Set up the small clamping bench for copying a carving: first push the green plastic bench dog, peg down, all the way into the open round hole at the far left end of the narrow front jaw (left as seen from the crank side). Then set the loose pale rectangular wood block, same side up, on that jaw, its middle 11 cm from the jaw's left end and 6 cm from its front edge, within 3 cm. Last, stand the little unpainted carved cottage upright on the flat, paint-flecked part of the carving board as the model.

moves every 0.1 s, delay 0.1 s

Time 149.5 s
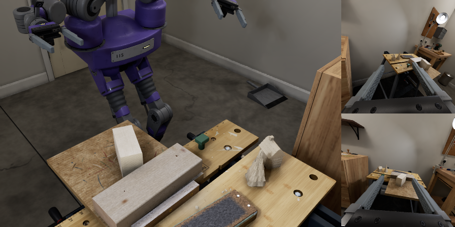C536 R425586452571507430430493429080e409504528 L550586501507515401408464488080e494503597

hold
L496503493
L491507482499501499500
L485511470499500499500
L481514461499498499500
L478516457499497498500
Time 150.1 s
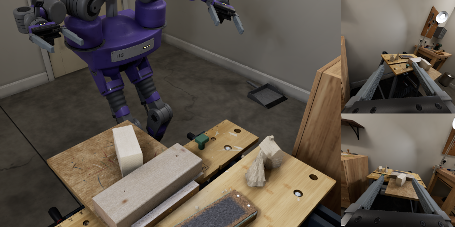C536 R425586452571507430430493429080e409504528 L544591489508514401407465488080e499506590

L478516457499495498500
L478516457499493498500
L479517456500491498500
L479517456501489498500
L480517457501488499476
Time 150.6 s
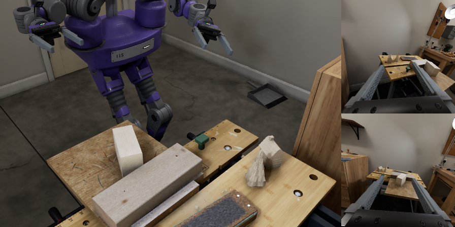C536 R425586452571507430430493429080e409504528 L532600465523512403409468474080e499514572

L480516457501487499500
L481517457502487498500
L481517458504487498500
L482518458508486498500
L482519461512488498500
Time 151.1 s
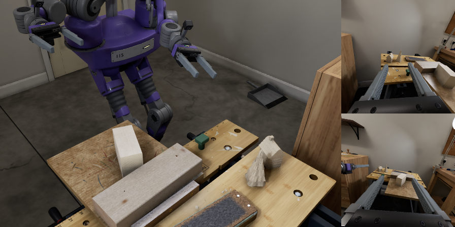C536 R425586452571507430430493429080e409504528 L522608444544516412416473453056e492522558

L484519465514490499500
L486518467516492500500
L487517469517495501500
L488518470517497501500
L490519470517498502500
